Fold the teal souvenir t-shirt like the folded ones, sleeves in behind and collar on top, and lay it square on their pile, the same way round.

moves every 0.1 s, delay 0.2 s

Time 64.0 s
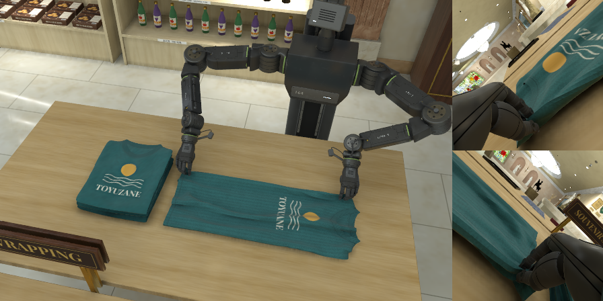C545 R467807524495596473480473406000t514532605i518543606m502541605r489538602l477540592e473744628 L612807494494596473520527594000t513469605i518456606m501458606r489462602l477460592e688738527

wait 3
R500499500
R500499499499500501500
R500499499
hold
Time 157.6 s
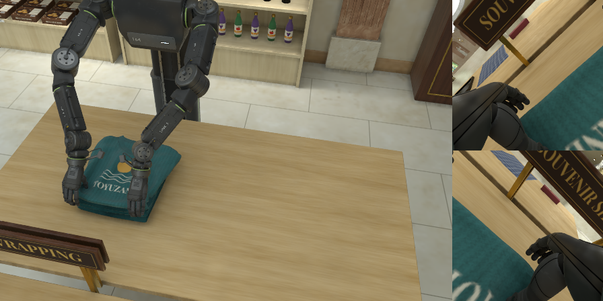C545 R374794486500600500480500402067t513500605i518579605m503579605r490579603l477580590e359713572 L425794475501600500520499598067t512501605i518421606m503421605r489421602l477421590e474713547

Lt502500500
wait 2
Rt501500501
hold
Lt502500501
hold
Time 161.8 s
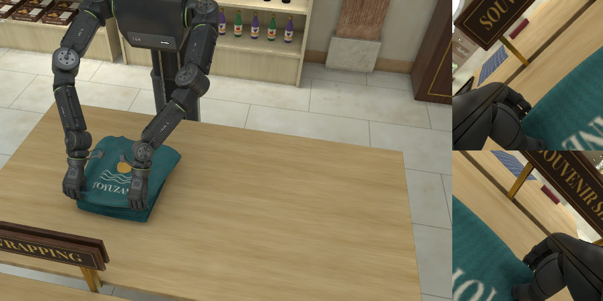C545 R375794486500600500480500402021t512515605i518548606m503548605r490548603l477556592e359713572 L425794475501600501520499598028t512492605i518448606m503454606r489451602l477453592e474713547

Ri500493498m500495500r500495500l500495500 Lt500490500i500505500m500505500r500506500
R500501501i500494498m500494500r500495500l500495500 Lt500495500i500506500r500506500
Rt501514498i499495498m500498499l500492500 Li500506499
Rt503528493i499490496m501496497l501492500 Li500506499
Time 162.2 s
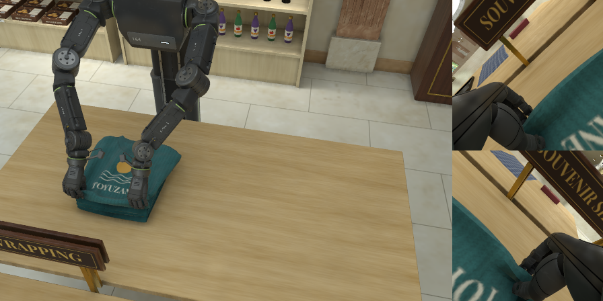C545 R375794486500600500480500402013t512517605i518542606m503542606r489542602l476549592e360713572 L425794475501600500520499598019t512488605i518454606m503459606r489458603l476459592e475713547

Rt505539485i498484492m501493495l501494500 Lt500488499i500501499
Rt505538482i497482490m501491494r500499499 Lt502474495i499507497m501505497
Rt505537482i495481489m500490494 Lt503461488i498514493m502508494
Ri496480489m501489494 Lt505458483i498517491m502510494
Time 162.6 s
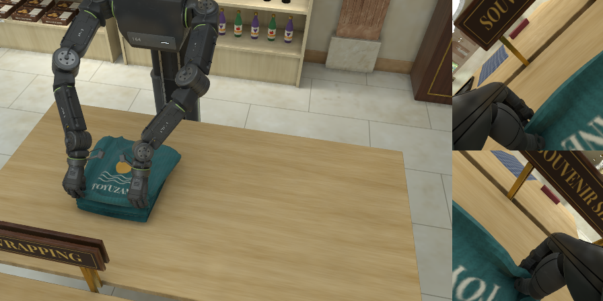C545 R375794486500600500480500402004t513524605i520540605m504541605r489539603l477541592e360713572 L425794475501600500520499598015t512488605i518459605m503461606r489462603l477460592e475713547

L501500501t505463483m502510494
Rt505536482m501488494 L501500501i498518490r500500499
Rt505537482 L501501501t505464483i498520489
Rm503488494
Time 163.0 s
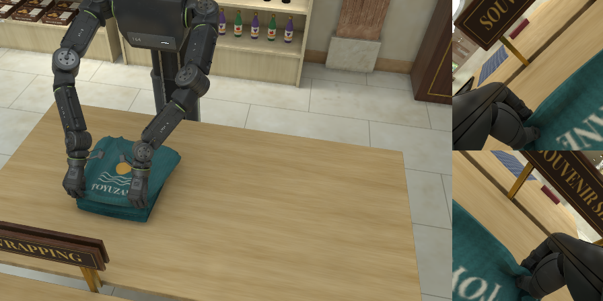C545 R375794486500600500480500402003t512525604i518541605m503541605r489540603l477540592e360713572 L425794475501600500520500598003t512476604i517460605m502460606r489461603l477460592e475713547

hold
hold
Rt505538481
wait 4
R499500502
hold
hold
R500501501
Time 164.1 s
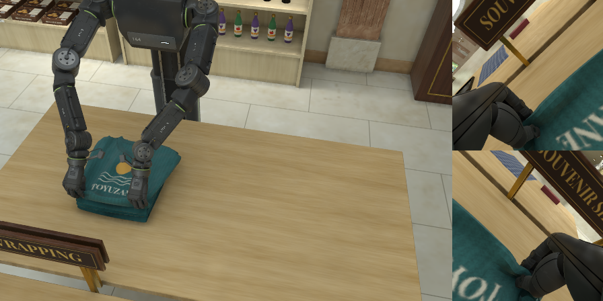C545 R375794486500600500480500402003t512526605i518541605m502541606r489540603l477540592e359713572 L425794475501600500520500598003t512475604i518459605m503460606r489460603l477460592e474713547

hold
hold
hold
hold
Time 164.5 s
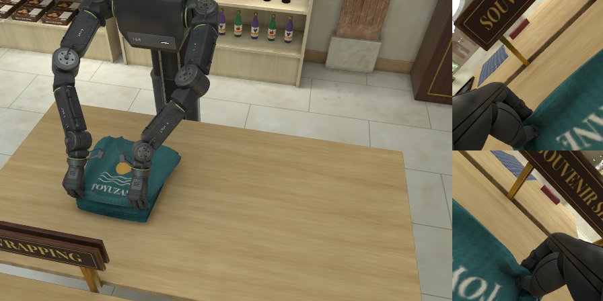C545 R375794486500600500480500402003t512526605i518541605m502541606r489540603l477540592e360713572 L425794475501600500520500598003t512475604i518459605m503460606r489460603l477460592e474713547

R499500502
hold
hold
hold
R500501501
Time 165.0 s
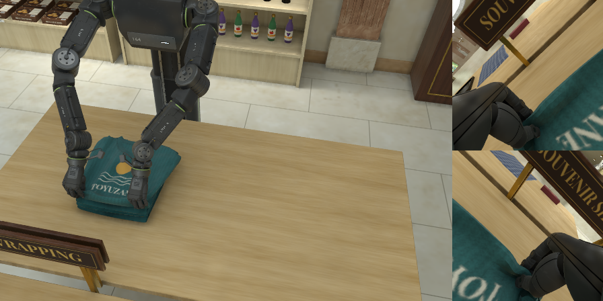C545 R375794486500600500480500402003t512526605i518541605m502541606r489540603l477540592e359713572 L425794475501600500520500598003t512475604i518459605m503460606r489460603l477460592e474713547

hold
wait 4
R499500502
hold
hold
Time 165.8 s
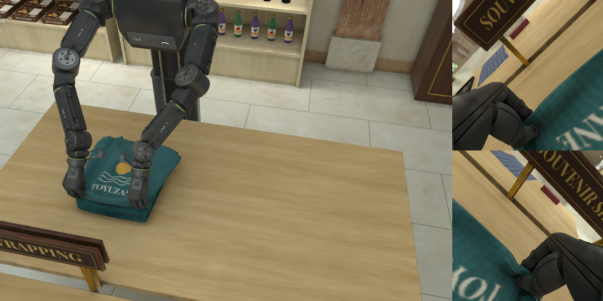C545 R375794485500600500480500402003t512526605i518541605m502541606r489540603l477540592e360713572 L425794475501600500520500598003t512475604i518459605m503460606r489460603l477460592e474713547

hold
hold
R500500502 L501499502
R500499502 L501498502
R500497502 L501496502500499500500
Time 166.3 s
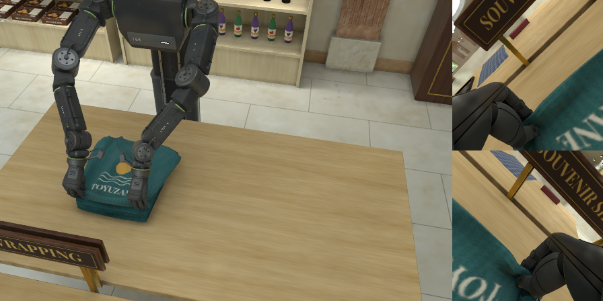C545 R375794486500600500480500402003t512526605i518541605m502541606r489540603l477540592e359713572 L425794475501600500520500598003t512475604i518459605m503460606r489460603l477460592e474713547

R500494503500499500500 L501494503
R500491504 L502491504499498501500
R500489505499498500500 L502488505
R500486506499498500500 L502486506500497501500
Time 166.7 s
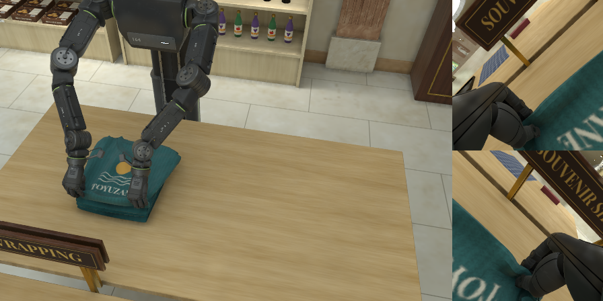C545 R375793486500600500480500402002t512526605i518541605m502541606r489540603l477540592e358712572 L425793475501600500520500598002t512475604i518459605m503460606r489460603l477460592e475712547

R500484507500497500500 L502483506
R500482508500498500500 L502481507500498500500
R501480510 L502480509
R502479512 L502479511500499500500
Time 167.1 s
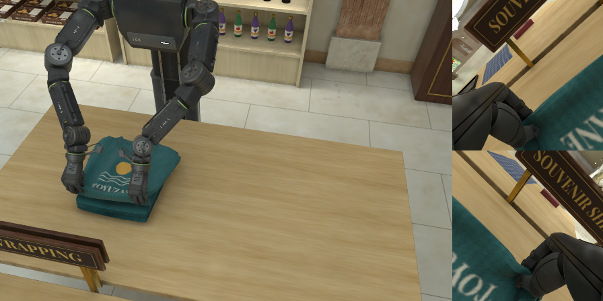C545 R375788487500600500483500401002t512526605i518541605m502541606r489539603l477540592e354709572 L426788476500600500517500599002t512475604i518459605m503460606r489460602l477460592e479709545

R502477514 L503478513e513481497
R502477515 L503477515
R502476516e486479504 L504476517
R503477518e486482504 L503477518
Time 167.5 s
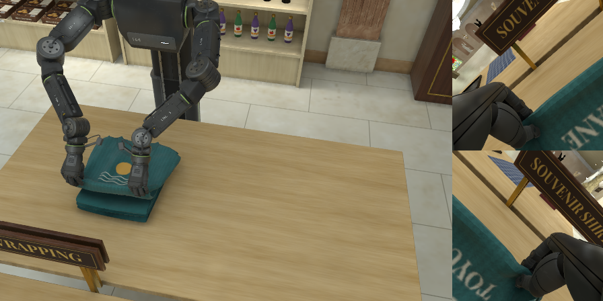C545 R375782490500600499483499401002t512526605i518541605m502541606r489539603l477540592e348703574 L427782480500600500516500599002t512475604i518459605m503460606r489460602l477460592e484703544

R503477519e486482505 L503477519
R503478520 L503478520
R504478521 L503477520
R504478521 L504478521
